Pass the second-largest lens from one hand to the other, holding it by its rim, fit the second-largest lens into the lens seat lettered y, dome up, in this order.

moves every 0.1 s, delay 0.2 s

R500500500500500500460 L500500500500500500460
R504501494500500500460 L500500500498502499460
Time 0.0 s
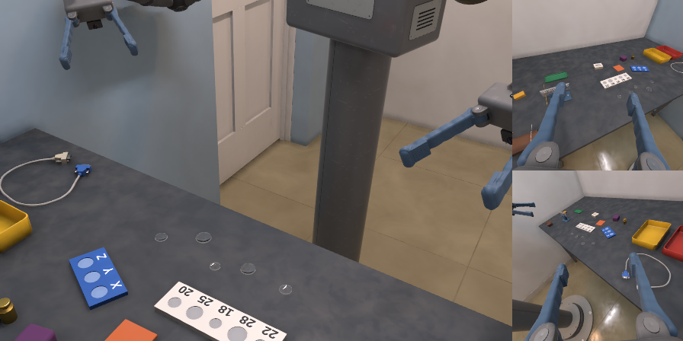C533 R419592493530548417405512473124e442588614 L560592383423543452453513587124e667509440

R511503486500500500460 L499500500494504497460
R519505476500500500460 L498500500490507495500
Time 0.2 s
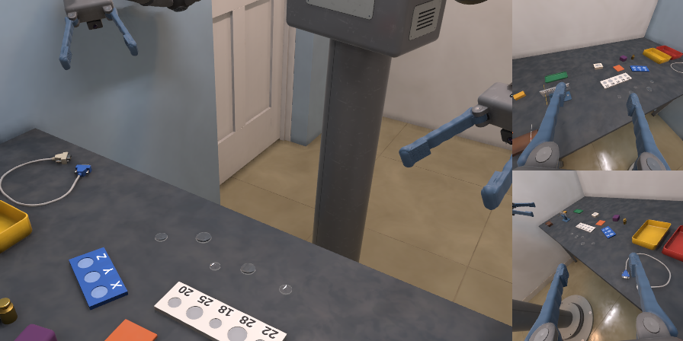C533 R420592493530548417405512473122e442588614 L560592383423543452453513587124e667509440

R525508468500500500460 L496500500487510493460
R530509462500499501464 L496500500485512492460
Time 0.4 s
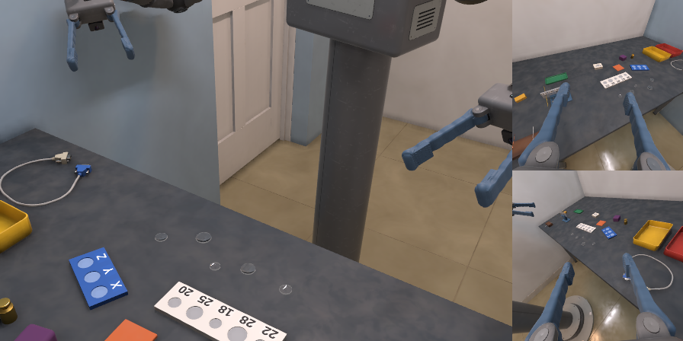C533 R422593489530548417405512473082e442590612 L559592383423543453457519588084e667509440

R534510458 L496500500483513492460
R536511455500498501500e499520465 L496500500482513492500
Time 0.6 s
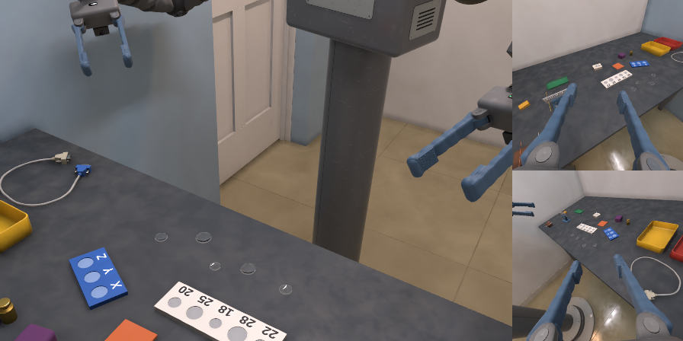C533 R427595483530548417405512472046e442592608 L559592383422542455464528589065e667509439

R537512454500498501500e500521462 L496500500482513491500
R536513454500498502500e501520460 L495500500482513491500
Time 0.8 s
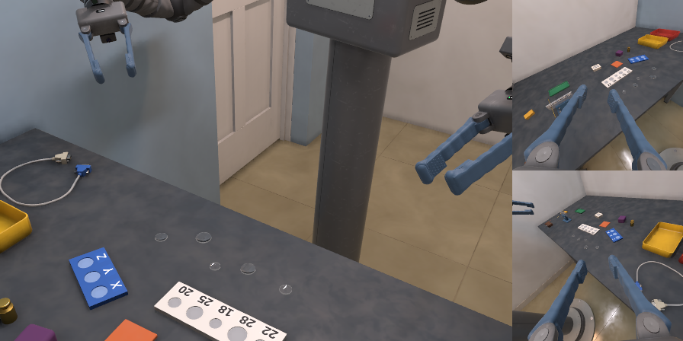C533 R433597476530548418405511471046e441595602 L558592383420542456472539588043e667511439

R537513454 L495500500482513492500
R537513454500498502500 L496500501481513492500
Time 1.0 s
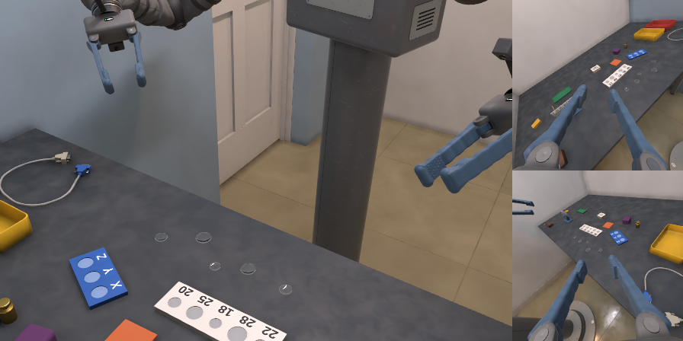C533 R439599468531549418405510470046e441598595 L557592383419542458481549585043e667511439

R537513454500498502500 L496500501481513492500
R536514454501498502500 L496501501481513492500
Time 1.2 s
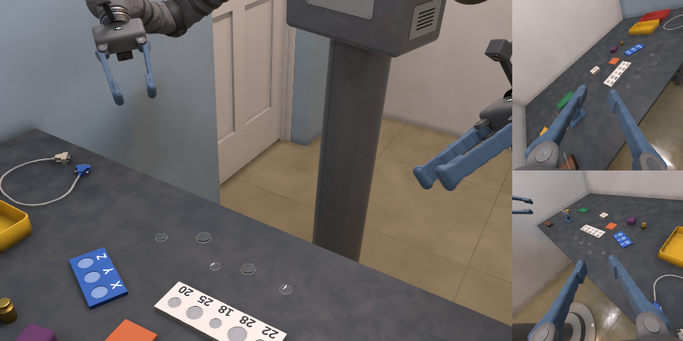C533 R446601460531549419405510469046e442601589 L556592383418541460490559580043e667512438

R536516455501498502500 L496501501482513493500
R536516454501498502500 L496501501482513493500
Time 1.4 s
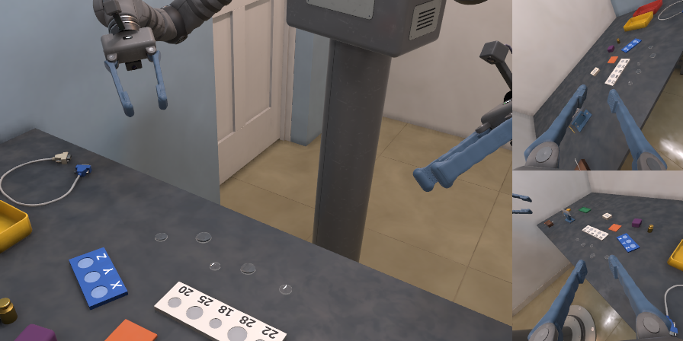C533 R452604452532550419406509468046e442603581 L556592383417541461499568573043e667513438

R536517455500497502500e512513455 L496500501481513493500
R536517455500497502500e514513455 L495500501481513493500
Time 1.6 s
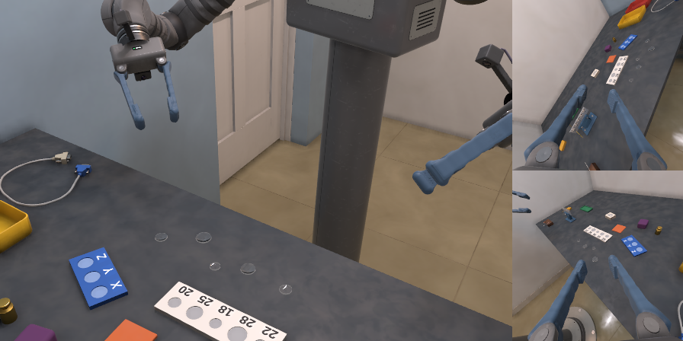C533 R458606445533551420406508467046e443605574 L555592384416540464508575565043e668514438

R536518455500497503500e516511455 L495501501481513493500
R536519455 L495501501481513494500
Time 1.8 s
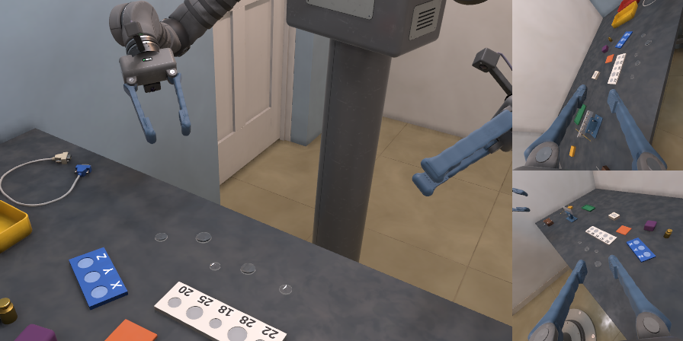C533 R464609437534551421407507465046e446607566 L554592384415540465516582556043e668514437

R536520456501498503500 L496501501481513494500
R536521456501497503500 L496501501480513494500
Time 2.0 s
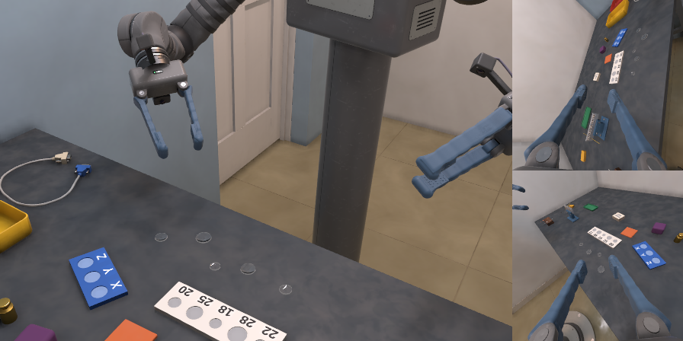C533 R470612430534552422407505463046e448609559 L554593384414540468523586545043e667515436

R535523457501497503500 L496501501480512494500
R533524459500497503500 L496501501480512494500
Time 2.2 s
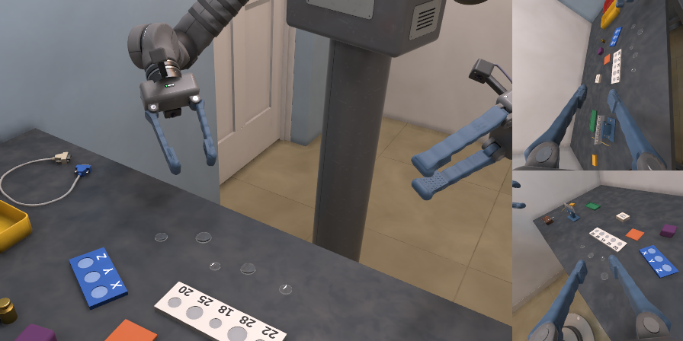C533 R477616422535553422408504462046e451610551 L553593384413539470529590533043e667515436

R531526461500497503500 L496501501480512494500
R528526466500497502500 L495501501481513495500
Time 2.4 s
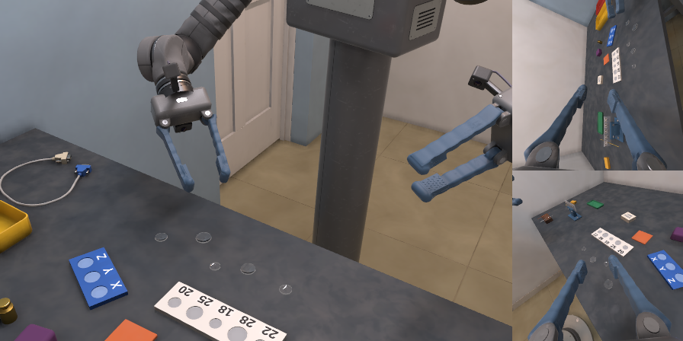C533 R482620415536554423409503460046e455610544 L552593384413539471534592520043e667516435

R524526471500497502500e522504473 L495501501481513495500
R518523478500498502500e519504480 L495501501480513495500
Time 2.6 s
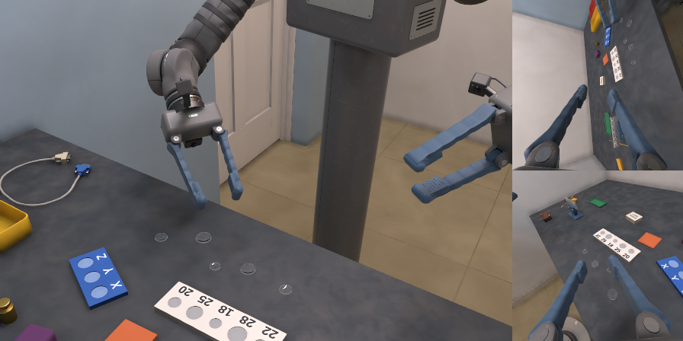C533 R488624409536554424409502458046e458611539 L551593384412539473539592506043e667517434

R513522484500498502500e516504485 L495501502480512495500
R508516490 L495501501481512496500
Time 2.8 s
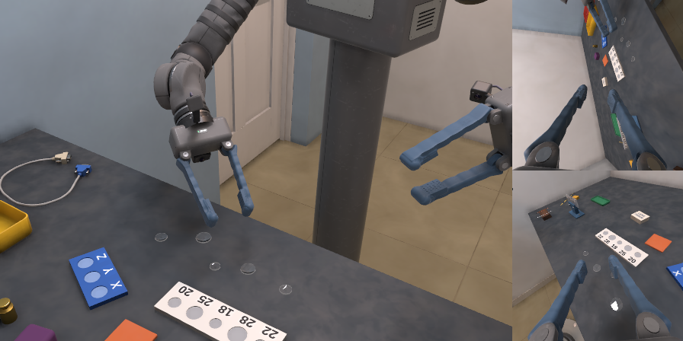C533 R491629405537554425410501456046e462611535 L551593384411538476541591493043e666517433

L495501501483511496500
L496501501485510497500
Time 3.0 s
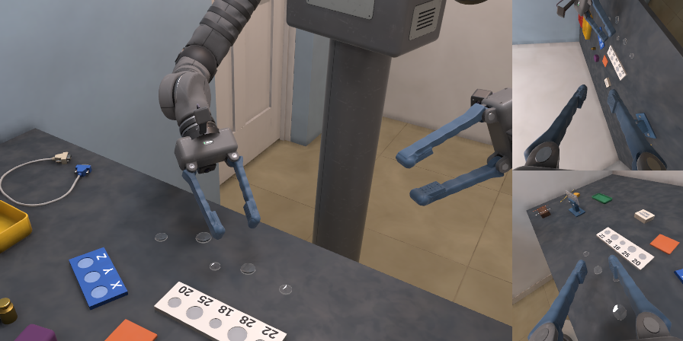C533 R493632402537555425411500455046e464612533 L550593385410538477543588479043e666518433

R501501500 L496500501487508497500
L497500500490506498500
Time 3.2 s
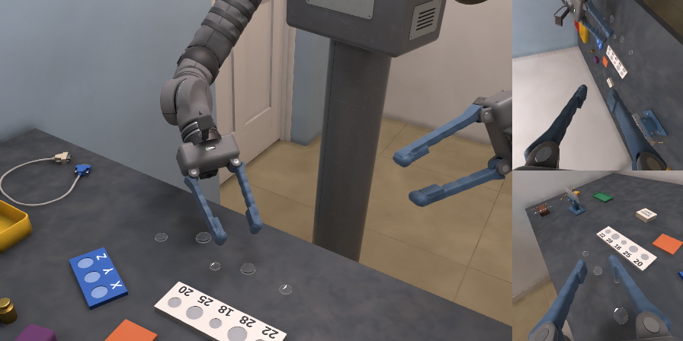C533 R493632402537555425411500455046e464612533 L549593385410538479543585469043e665518432

L499500500
hold
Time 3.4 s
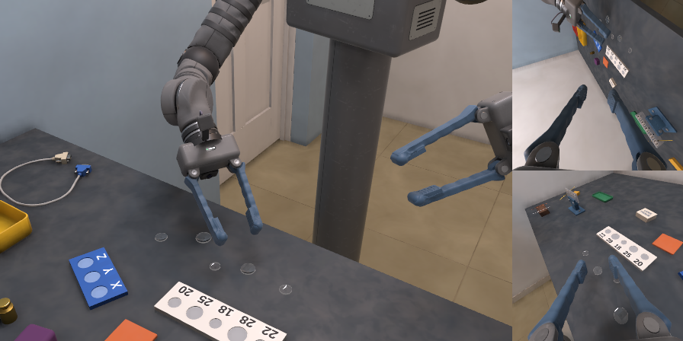C533 R493633402537555425411500455046e465612533 L548593385410538480543582461043e665518431

L500500500
hold
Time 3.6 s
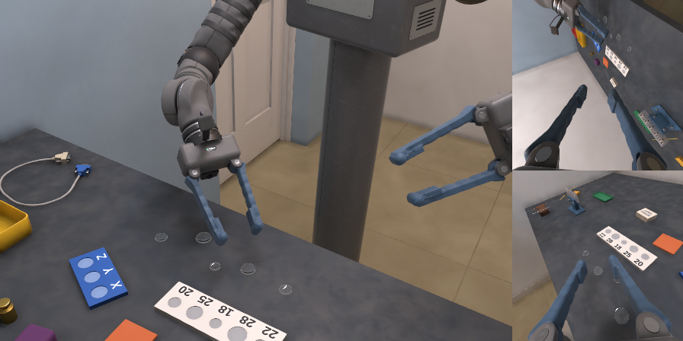C533 R493633402537555425411500455046e465612533 L548594385410538481543581459043e665518431

hold
R502506496500500500491
R505513492
R508518490
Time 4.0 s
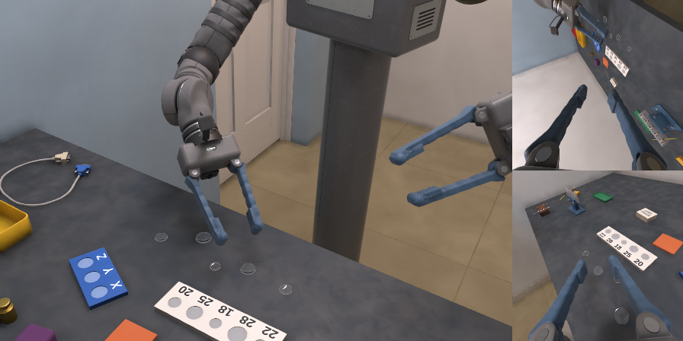C533 R493633402537555425411500455046e465612533 L548593385410538481543581459043e665518431

R508519491
R507518493
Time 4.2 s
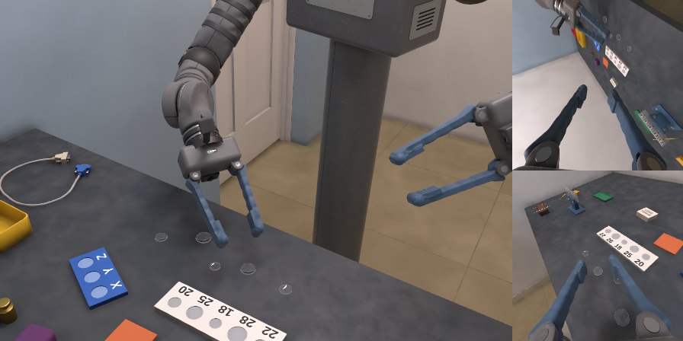C533 R494635400537555425411500455045e467613531 L548594385410538481543581459043e665519431

R505517494
R504515495
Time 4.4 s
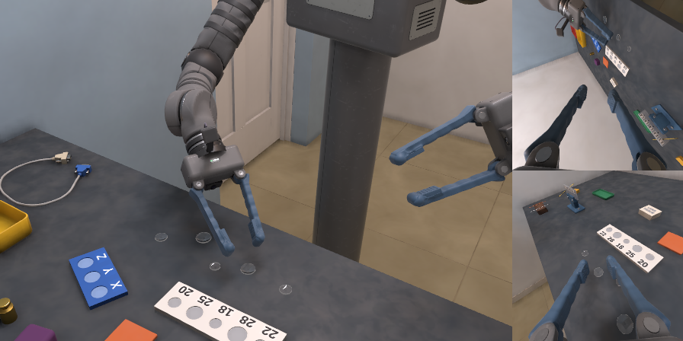C533 R496638399538555425411500455037e468613530 L548594385410538481543581459043e665519431

R503514496
R501512497
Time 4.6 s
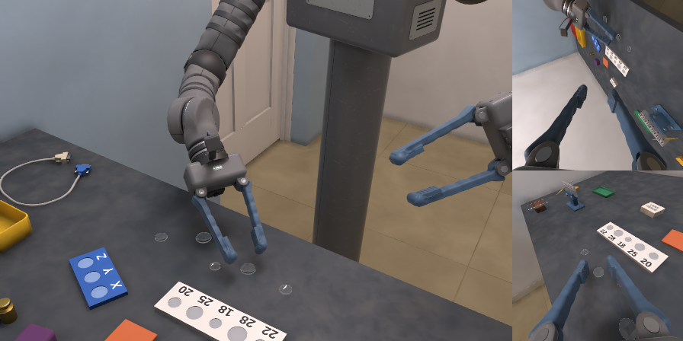C533 R497641398538555425411500455037e470614530 L548593385410538481543581459043e665519431

R501511499
R500508499
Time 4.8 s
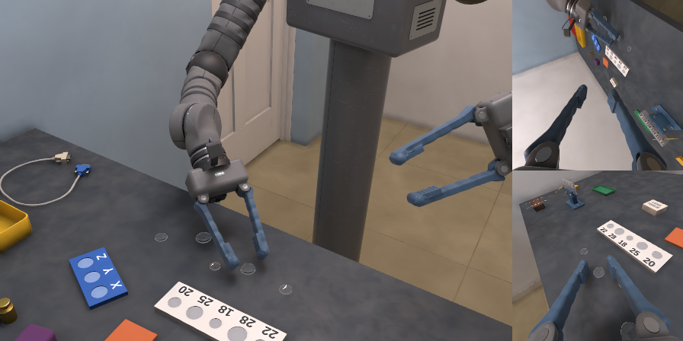C533 R497643397537555425411500455037e471614529 L548593385410538481543581459043e665519431

R500506500
R500504500
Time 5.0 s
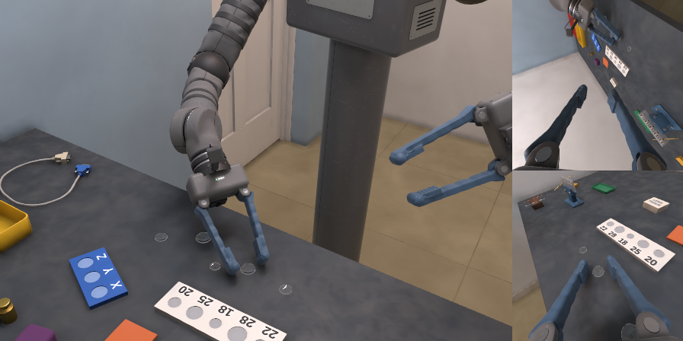C533 R497645397537555425411500455037e471614529 L548593385410538481543581459043e665519431

hold
hold
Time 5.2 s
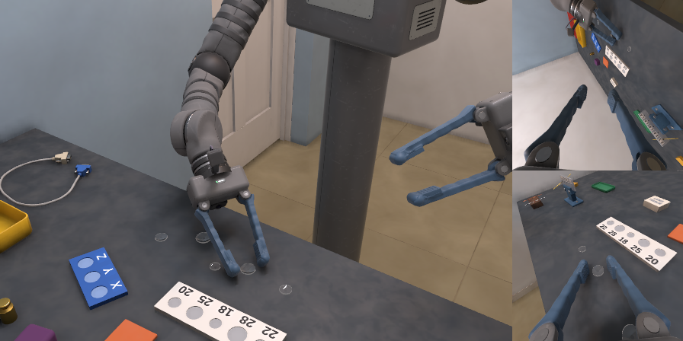C533 R497646397537555425411500455037e471614529 L548593385410538481543581459043e665518431

R500503500501500500490
R500503500501500500490
R500503500501500500490
hold
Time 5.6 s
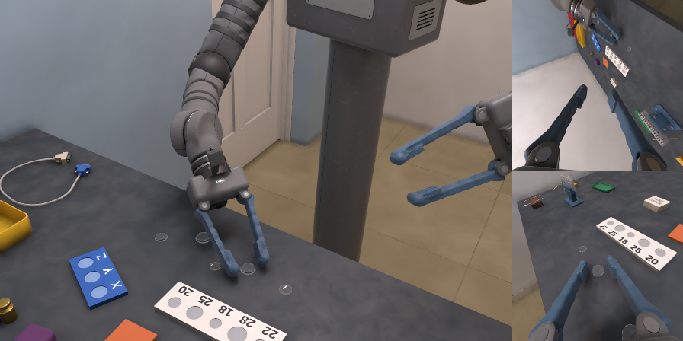C533 R497646397537555425411500455037e471614529 L548593385410538481543581459043e665518431

hold
R500503500500500500493
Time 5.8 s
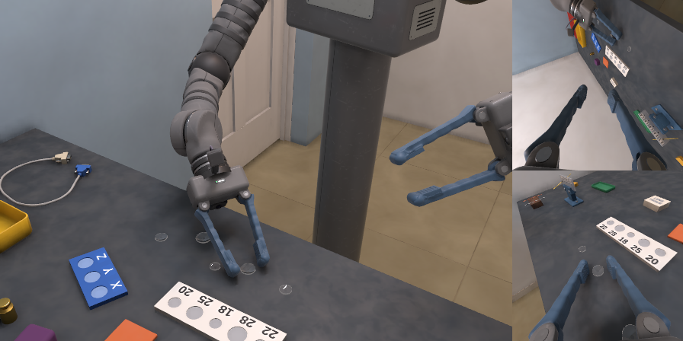C533 R497646397537555425411500455028e471614529 L548593385410538481543581459043e665518431

hold
hold
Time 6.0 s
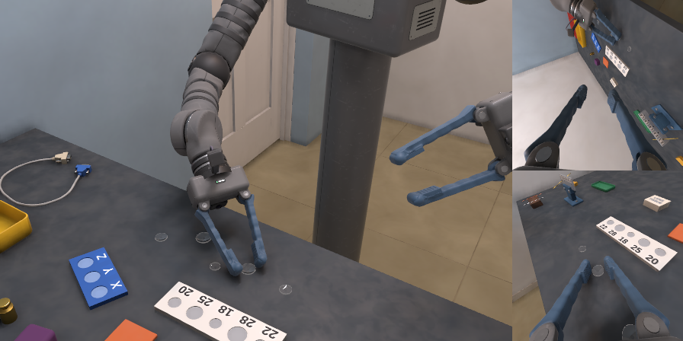C533 R497646397537555425411500455027e471614529 L548593385410538481543581459043e665518431

R500503500500500500492
hold
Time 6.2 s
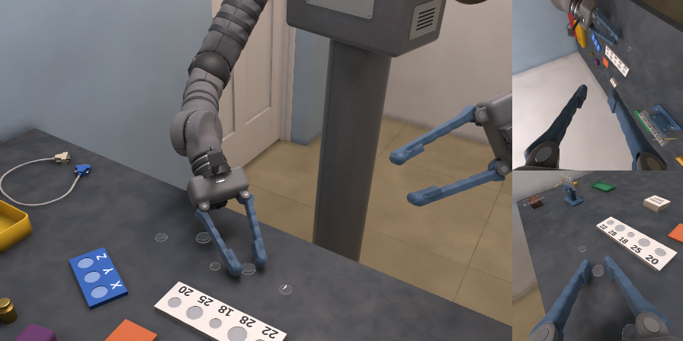C533 R497646397537555425411500455024e471614529 L548593385410538481543581459043e665518431

hold
hold
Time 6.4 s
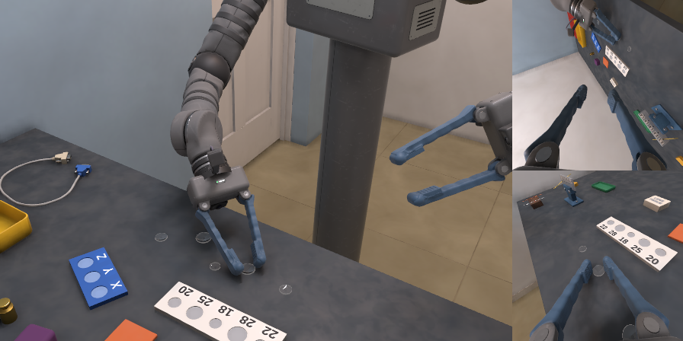C533 R497646397537555425411500455023e471614529 L548593385410538481543581459043e665518431

R499496500501500500508 L499500500496503499500
R499488500501501499500 L497501500491505498500
R498477500502503495500 L496501501486508498500
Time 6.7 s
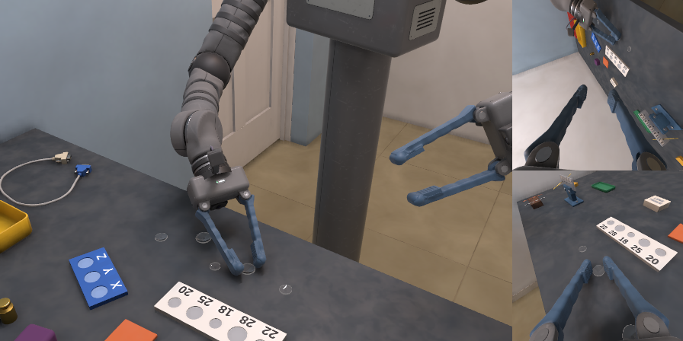C533 R497646397537555425411500455023e471614529 L548593385410538481543580458043e665518431

R497469500503505492500 L495500501483510497500
R495466500505507488500 L494500501482512497500
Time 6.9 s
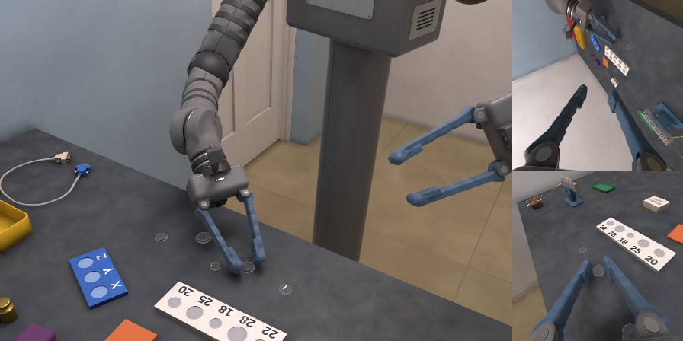C533 R497643397537555425410502456023e470614529 L548594385409538482542576451043e665519431

R493467500507508485500 L493500501480512497500
R492471499508510482500e499495494 L493501502480513497500
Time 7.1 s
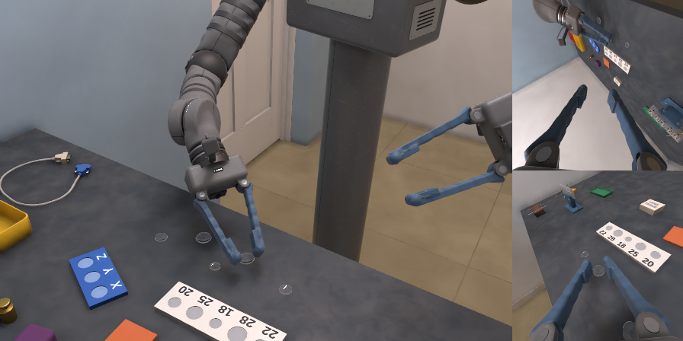C533 R496637397538555425409508460023e469613529 L547593385409538484540570440043e664520430

R492474499509511481500e501497494 L493500501479513497500
R492477499509511481500 L492500501479513497500
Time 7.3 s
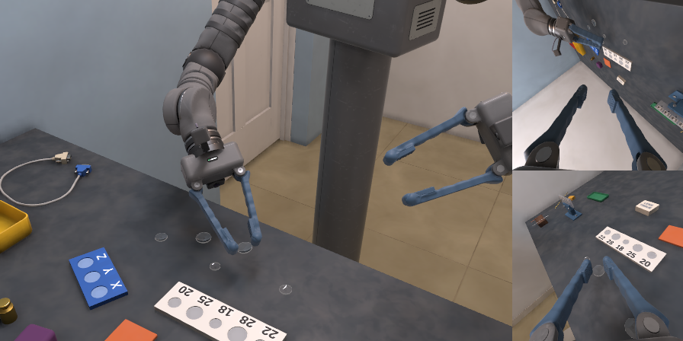C533 R495632397539554426408519466023e468611528 L545594385408538486536561430043e664521429

R492479500509511481500 L492500501479512498500
R492481500509511480500 L491500502479512498500
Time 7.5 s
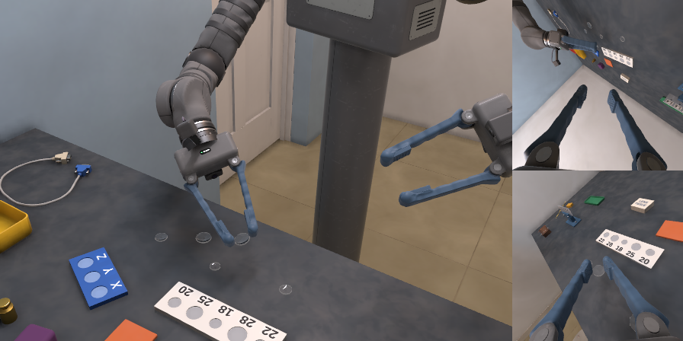C533 R493628397540554426409531473023e469611527 L544594386408538489531551420043e663521428

R492483500510512480500 L491500502479513498500
R491485500510512480500 L491500502479513498500
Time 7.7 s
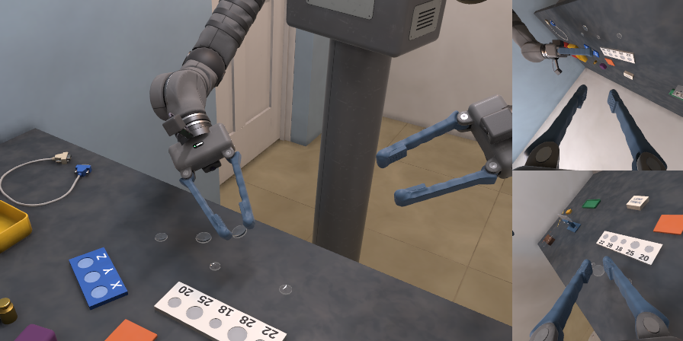C533 R492624397542553426412543481023e469610526 L543594386408538491526541412043e663523427

R491486500510511481500 L491500501479513498500
R491487500510511481500 L490500502479512499500
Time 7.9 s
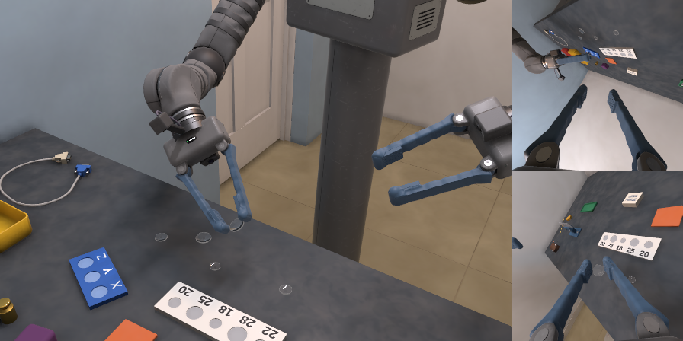C533 R491622397543553427416554490023e469610525 L541594386408538493519529406043e662524426

R492488501510511481500 L489499502479512499500
R492489501510511481500 L489499502479513499500
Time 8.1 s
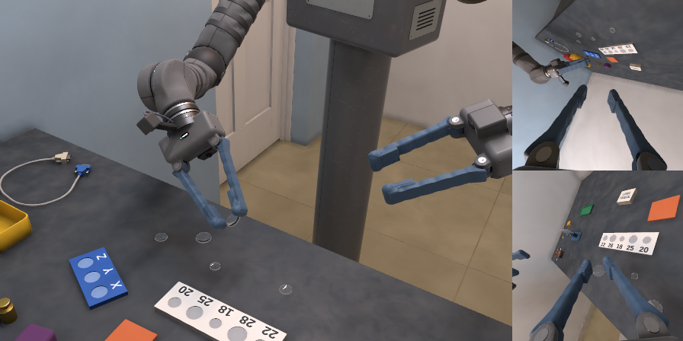C533 R489620397544552427423563499023e469609524 L540594386408538495512517402043e662525425

R493489501510511481500 L488499502479513499500
R492490500511510481500e504498494 L488499502479513500500
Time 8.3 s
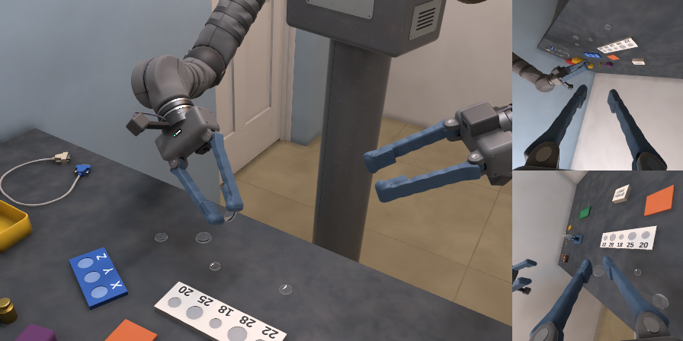C533 R488618397545552427430571508023e469609524 L538593387408539497505504400043e661527424

R492490500511510481500 L487498502479513500500
R492491500511510481500 L487498502479512500500
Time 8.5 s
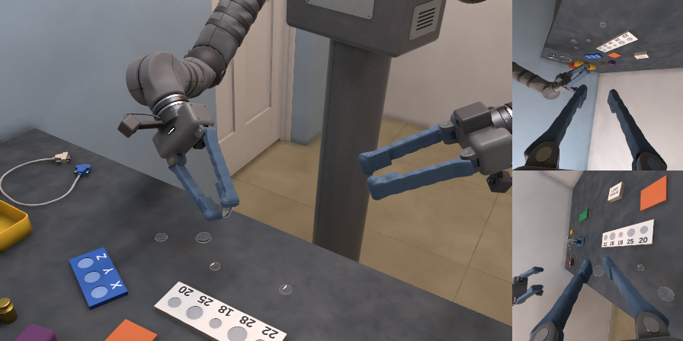C533 R487616397546551428439578516023e469609523 L536593387408539499497492400043e660528422

R492491501511511481500 L486498503478512500500
R493492501511511481500 L485499504479512500500
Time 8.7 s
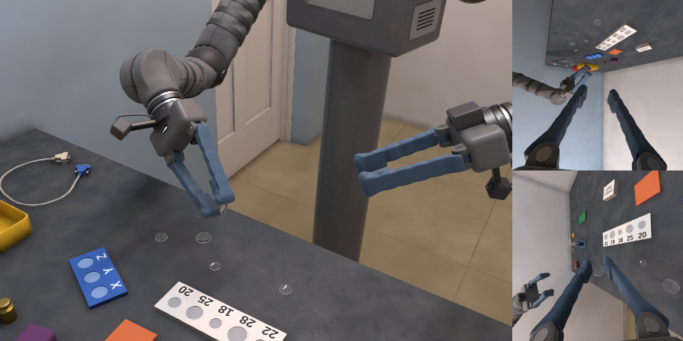C533 R485614397548551428450583525023e470608522 L533593387408539502490480403043e659530421

R492492501512511481500 L484498503479513501500
R492493501512510481500 L483498503479513501500
